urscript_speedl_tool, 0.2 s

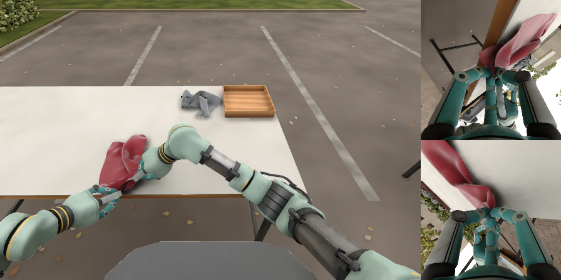R -223 534 371, -67 74 7, 30 35 -89, 2, tips 0 -9 144, 6 4 144, -8 5 145. L -292 552 310, 34 60 72, -75 -30 60, 0, tips 0 10 145, 7 -5 144, -5 -4 144. Base. Head 0 45. Camera 1397, 0 71 71, 100 0 0

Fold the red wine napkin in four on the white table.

speedl(in_tool([-0.012, 0.003, 0.006, 0.00, 0.00, 0.00]), a=5) # right
rq_move(255) # right
set_thumb([0.000, 0.000, 0.000]) # right
set_index([0.000, 0.000, 0.000]) # right
set_middle([0.000, 0.000, 0.000]) # right
speedl(in_tool([0.020, 0.015, -0.010, 0.00, 0.00, 0.00]), a=5) # left
rq_move(255) # left
set_thumb([0.000, 0.000, 0.000]) # left
set_index([0.000, 0.000, 0.000]) # left
set_middle([0.000, 0.000, 0.000]) # left
set_base([0.000, 0.000, 0.00])
set_head([0.00, 0.00])
